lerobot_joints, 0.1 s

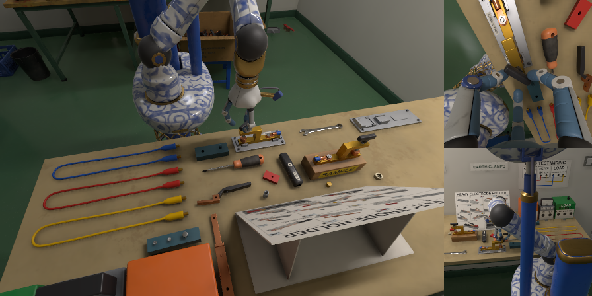R joints -103 44 -87 117 48 69 45, 356 238 105, 1 0 -100, 65 -76 1, 38, tips 0 -27 147, 23 14 146, -23 14 146. Torso joints 450. Base. Camera 812 68 583, -61 14 -78, 22 98 1
{"j1.pos": -103.0, "j2.pos": 44.4, "j3.pos": -87.1, "j4.pos": 117.2, "j5.pos": 48.2, "j6.pos": 68.6, "j7.pos": 44.6, "grip.pos": 27, "thumb_x.pos": 0.0, "thumb_y.pos": -27.3, "thumb_z.pos": 146.5, "index_x.pos": 23.2, "index_y.pos": 13.6, "index_z.pos": 146.3, "middle_x.pos": -23.2, "middle_y.pos": 13.7, "middle_z.pos": 146.4, "t1.pos": 450.2, "forward.pos": 0.0, "left.pos": 0.0, "turn_left.pos": 0.0}

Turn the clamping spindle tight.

{"j1.pos": -104.0, "j2.pos": 50.6, "j3.pos": -91.4, "j4.pos": 117.4, "j5.pos": 53.1, "j6.pos": 73.7, "j7.pos": 67.9, "grip.pos": 26, "thumb_x.pos": 0.0, "thumb_y.pos": -26.5, "thumb_z.pos": 146.5, "index_x.pos": 22.5, "index_y.pos": 13.0, "index_z.pos": 146.3, "middle_x.pos": -23.7, "middle_y.pos": 13.9, "middle_z.pos": 146.4, "t1.pos": 450.1, "forward.pos": 0.1, "left.pos": 0.1, "turn_left.pos": 0.0}
